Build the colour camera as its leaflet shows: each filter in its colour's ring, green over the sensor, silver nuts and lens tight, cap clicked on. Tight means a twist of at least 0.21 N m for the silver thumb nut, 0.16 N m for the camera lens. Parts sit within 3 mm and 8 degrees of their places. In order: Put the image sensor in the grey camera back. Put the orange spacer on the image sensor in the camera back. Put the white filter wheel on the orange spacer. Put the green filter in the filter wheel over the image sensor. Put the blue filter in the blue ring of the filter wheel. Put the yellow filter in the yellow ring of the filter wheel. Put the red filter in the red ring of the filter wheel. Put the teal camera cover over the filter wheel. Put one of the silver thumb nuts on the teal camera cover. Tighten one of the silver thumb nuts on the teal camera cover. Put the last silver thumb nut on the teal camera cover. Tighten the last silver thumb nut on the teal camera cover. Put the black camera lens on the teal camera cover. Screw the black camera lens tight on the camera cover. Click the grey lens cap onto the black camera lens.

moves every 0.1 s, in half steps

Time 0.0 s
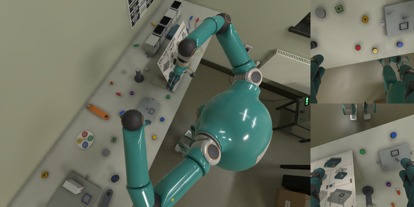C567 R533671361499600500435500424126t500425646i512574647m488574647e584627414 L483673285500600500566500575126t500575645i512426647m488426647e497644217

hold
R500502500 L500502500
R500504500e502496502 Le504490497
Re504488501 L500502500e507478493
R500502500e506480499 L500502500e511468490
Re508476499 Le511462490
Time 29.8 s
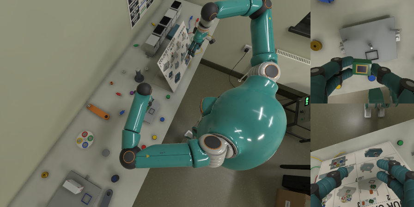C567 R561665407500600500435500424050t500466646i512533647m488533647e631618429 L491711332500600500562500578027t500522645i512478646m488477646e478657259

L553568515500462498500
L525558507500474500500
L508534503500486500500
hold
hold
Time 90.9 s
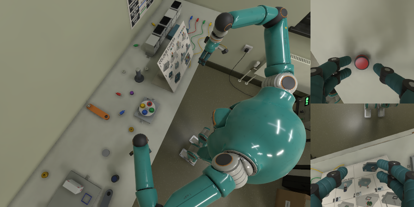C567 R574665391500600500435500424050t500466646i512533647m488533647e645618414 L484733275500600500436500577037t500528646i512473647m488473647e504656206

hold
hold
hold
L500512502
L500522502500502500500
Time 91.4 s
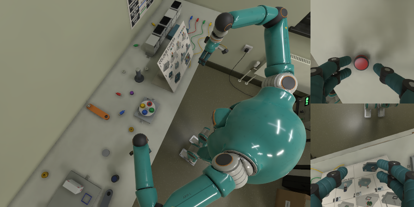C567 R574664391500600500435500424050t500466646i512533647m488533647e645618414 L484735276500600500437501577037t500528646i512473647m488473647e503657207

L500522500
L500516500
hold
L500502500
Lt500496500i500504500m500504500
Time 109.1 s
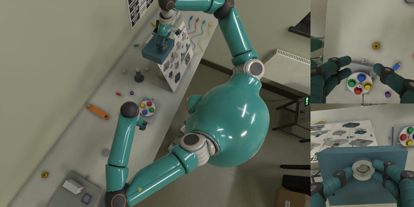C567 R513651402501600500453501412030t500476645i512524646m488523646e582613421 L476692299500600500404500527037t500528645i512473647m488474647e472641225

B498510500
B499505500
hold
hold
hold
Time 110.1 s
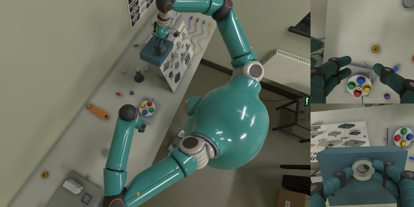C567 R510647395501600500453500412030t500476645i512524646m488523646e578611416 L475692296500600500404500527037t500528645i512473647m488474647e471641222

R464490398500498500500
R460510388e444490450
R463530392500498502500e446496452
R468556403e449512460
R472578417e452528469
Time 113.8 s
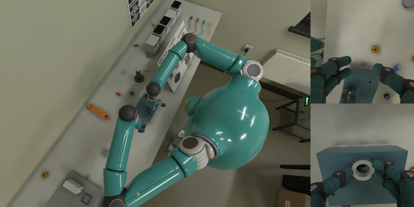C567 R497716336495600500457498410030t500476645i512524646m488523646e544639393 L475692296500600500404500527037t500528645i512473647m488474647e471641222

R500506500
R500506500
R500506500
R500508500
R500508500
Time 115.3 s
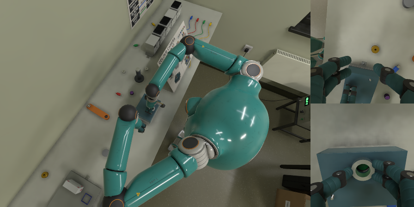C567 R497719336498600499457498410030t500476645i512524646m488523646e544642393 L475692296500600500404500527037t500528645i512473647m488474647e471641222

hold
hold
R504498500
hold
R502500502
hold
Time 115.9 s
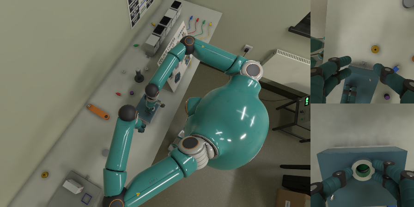C567 R497719337498600499457498410030t500476645i512524646m488523646e544642393 L475692296500600500404500527037t500528645i512473647m488474647e471641222

R502502500
hold
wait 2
Rt500515495i500486496m500488496
Rt500501500i500499500m500499500
Rt500499500i500501500m500501500
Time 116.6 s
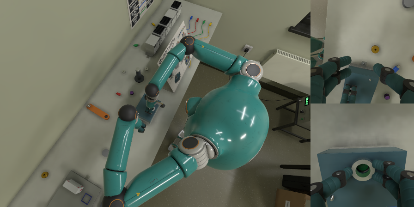C567 R497719336498600499457498410032t500475645i512525647m488524646e544642393 L475692296500600500404500527037t500528645i512473647m488474647e471641222

Rt500498500i500502500m500502500
R500500500t500497500i500503500m500503500
Ri500503500m500503500
Rt500498500
Ri500502500m500502500
Rt500498500m500502500
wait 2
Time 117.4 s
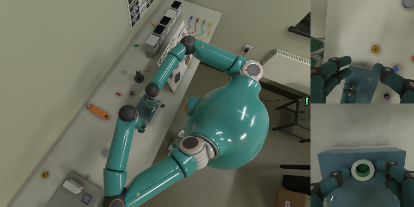C567 R497719336498600499457498410043t500469645i512530647m488530647e544642393 L475692296500600500404500527037t500528645i512473647m488474647e471641222

Rm500501500
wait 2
Rt500508500i500494500m500495500
Rt500510500
Rt500504500i500494500m500495500
Rt500498500i500499499m500495500
Rt500511496i500490497m500492498
Rt500525491i500482494m500484495
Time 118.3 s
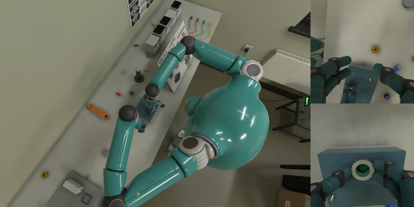C567 R497719336498600499457498410034t500474645i512525646m488524647e544642393 L475692296500600500404500527037t500528645i512473647m488474647e471641222

Rt500534484i500476491m500478491
Rt500531485i500476491m500477491
Rt500531485i500474491
hold
Rt500530486
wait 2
R500498500498500496500
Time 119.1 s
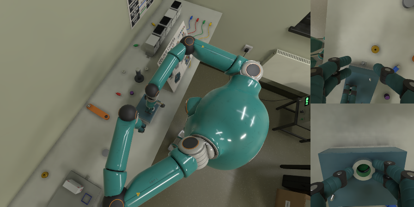C567 R497720337498600498458498409030t500477645i512525646m488524646e544642393 L475692296500600500404500527037t500528645i512473647m488474647e471641222

R498496500497500492500
hold
R500498496
R503500496
R504500498
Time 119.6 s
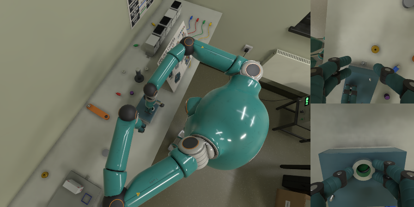C567 R497719336501600497458498409030t500477645i512525647m488524646e544643392 L475692296500600500404500527037t500528645i512473647m488474647e471641222

R504500502
hold
R500500500
R500502498
hold
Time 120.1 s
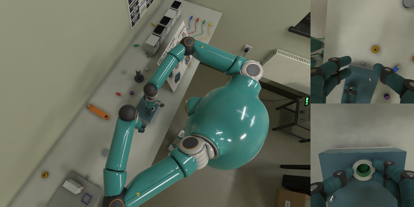C567 R497719336501600497458498409031t500477645i512525647m488524646e544643392 L475692296500600500404500527037t500528645i512473647m488474647e471641222

hold
Rt500523491i500480494m500482494
Rt500508498i500493499m500494499
Rt500499500i500501500m500501500
Rt500498500i500502500m500502500
Rt500498500i500503500m500503500
Rt500497500i500504500m500504500
hold
Rt500498500m500502500
Rt500498500
Rt500498500
hold
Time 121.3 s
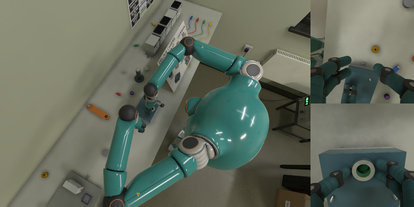C567 R497719336501600497457498410043t500470645i512530647m488530647e544643392 L475692296500600500404500527037t500528645i512473647m488474647e471641222

hold
R500490500t500499500
R502478504
R518466518
R539460536e531464543
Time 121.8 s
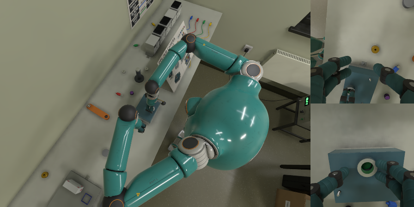C567 R500714339501600497458498409044t500469645i512530647m488530647e545641395 L475692296500600500404500527037t500528645i512473647m488474647e471641222

R561458559e550460566
R579462575t500497500i500503499m500503500e568464580
R586468582e580470583
R588466582502500500500i500502500
R590468582
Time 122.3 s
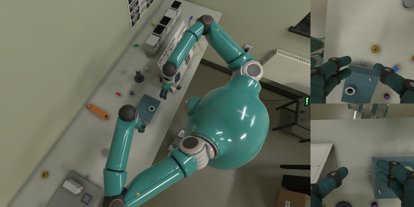C567 R522704360500600498457498410049t500467645i512533647m488532647e565631416 L475692296500600500404500527037t500528645i512473647m488474647e471641222

R589468584
R589470584
R588470582e624476546
R588470582502500498500e629478533
R586468582e636484522
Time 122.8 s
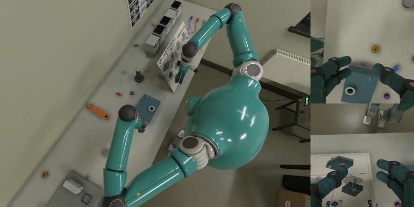C567 R547695383500600499457499410049t500466645i512533647m488532647e599625430 L475692296500600500404500527037t500528645i512473647m488474647e471641222

R588470582502500500500e644486509
R588470582e648486494
R586470582
R586468582
R586470582
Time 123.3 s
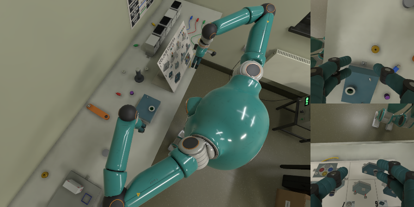C567 R571687406500600499457499410049t500466645i512533647m488532647e639623427 L475692296500600500404500527037t500528645i512473647m488474647e471641222

R584470579
R568476564502500500500
R548482547
R525492525
R507498507
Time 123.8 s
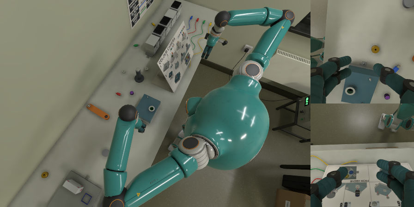C567 R585682419499600499457499410049t500466645i512533647m488532647e660624417 L475692296500600500404500527037t500528645i512473647m488474647e471641222

R500500500
hold
B501499500
B505496500
B513490500
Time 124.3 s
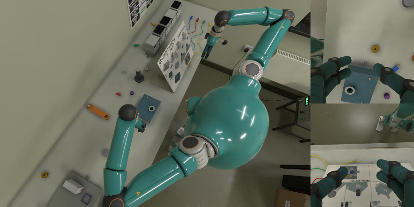C567 R585682420500600500457500410049t500466645i512533647m488532647e660623418 L475692297500600501404500527037t500528645i512473647m488474647e470641223

B523483500
B533477501
B539472501
B543469501
B545468500
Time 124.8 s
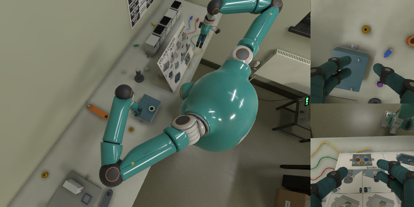C567 R578682444500600500458500409049t500466645i512533647m488532647e654624440 L469692322500600500404500527037t500528645i512473647m488474647e465641245

B545468500
B542470501
B537473501
B531478501
B523483500
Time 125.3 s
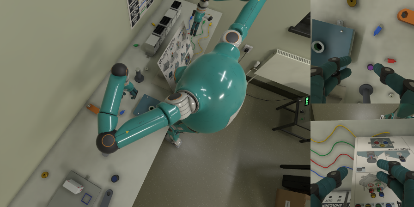C567 R571682470500600500458500409049t500466645i512533647m488532647e646624467 L462692347500600500404500527037t500528645i512473647m488474647e458641271

B513490500
hold
hold
hold
hold
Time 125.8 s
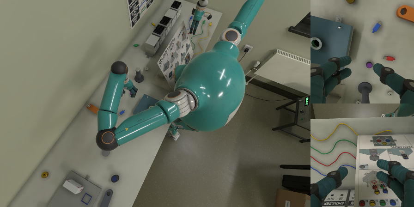C567 R571682471500600500458500409049t500466645i512533647m488532647e645623471 L462692348500600500404500527037t500528645i512473647m488474647e457641274

hold
hold
hold
L486516520
L471534546500498500500
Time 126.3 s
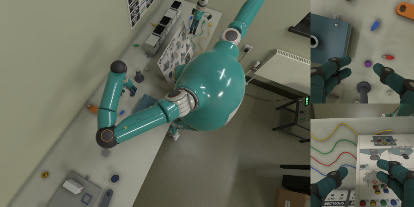C567 R571682471500600500458500409049t500466645i512533647m488532647e645623471 L459694352500600501404500527037t500528645i512473647m488474647e456643276

L457548567500496500500
L449556578500496500500
L447560583
L447560583500496502500
L445560583
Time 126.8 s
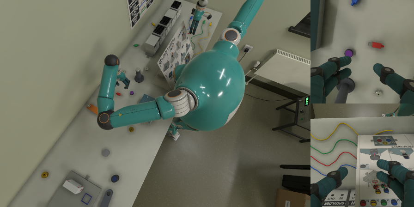C567 R571682471500600500458500409049t500466645i512533647m488532647e645623471 L445710373501600500403501523037t500528645i512473647m488473647e448660298

L445560585500496502500
L448560587500496502500
L450558588502496502500
L458554593502496504500
L473546596500496504500
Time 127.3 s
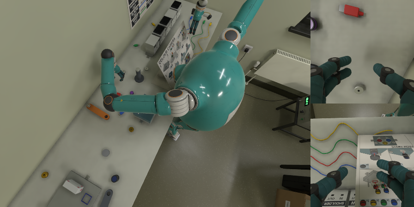C567 R571682471500600500458500409049t500466645i512533647m488532647e645623471 L432726398501600500402501519037t500528645i512473647m488473647e448670323

L499528593
L522512584
L533506577
L534508569
L523520546
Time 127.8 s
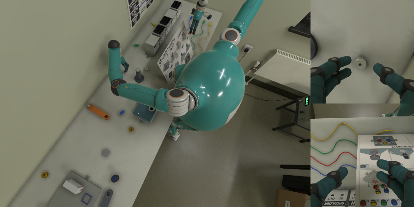C567 R571682472500600500458500409049t500466645i512533647m488532647e645623471 L438730419500600500402500519037t500528645i512473647m488473647e454671346

L510528521
L503520506
hold
hold
hold
L498514498
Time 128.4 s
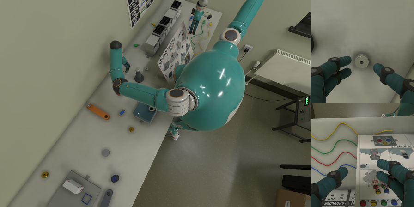C567 R571682472500600500458500409049t500466645i512533647m488532647e645623471 L439733421500600500402500519037t500528645i512473647m488473647e456673348

L498526498
L500524498
L500516500
hold
hold
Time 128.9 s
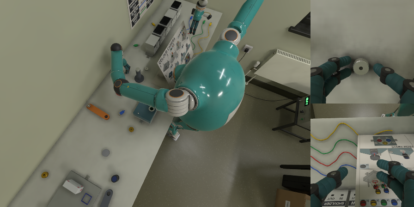C567 R571682472500600500458500409049t500466645i512533647m488532647e645623471 L439738421500600500402500519037t500528645i512473647m488473647e457675349

Lt500497500i500505500m500504500
Lt500489500i500512500m500512500
Li500512500m500512500
Lt500498499i500503499m500502499
Lt500489495i500510496m500509496
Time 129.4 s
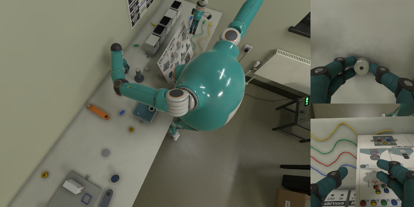C567 R571682472500600500458500409049t500466645i512533647m488532647e645623471 L439738421500600500402500519021t500520645i512482647m488482647e457675349

Lt500477489i500518492m500517492
Lt500471485i500523490m500523490
L500500500t500473486m500522491
hold
Lt500474487
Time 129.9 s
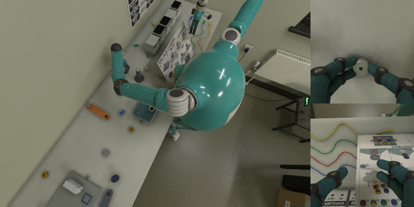C567 R571682472500600500458500409049t500466645i512533647m488532647e645623471 L439738421500600500402500519017t500517643i512483646m488483645e457675349

hold
L500496500
L500480498
L495462493
L482464470
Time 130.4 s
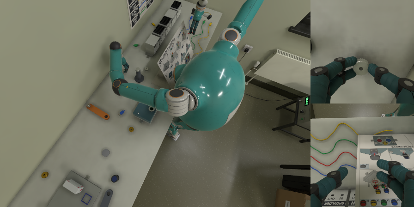C567 R571682472500600500458500409049t500466645i512533647m488532647e645623471 L438733419500600500402500519017t500517643i512483646m488483646e456673347

L472476445
L466490431500498498500
L471496425500492498500
L496488416500470500500
L525476406500446500500
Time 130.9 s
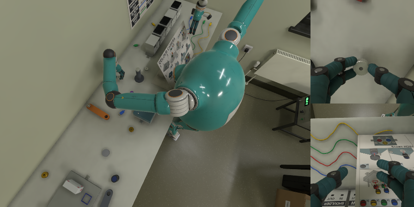C567 R571682472500600500458500409049t500466645i512533647m488532647e645624471 L433729398500600500400500503017t500517643i512483646m488483646e449672328

L550470410500434498500
L563468420500432498500
L557472439498446498500
L544480459498462498500
L524490479498478498500
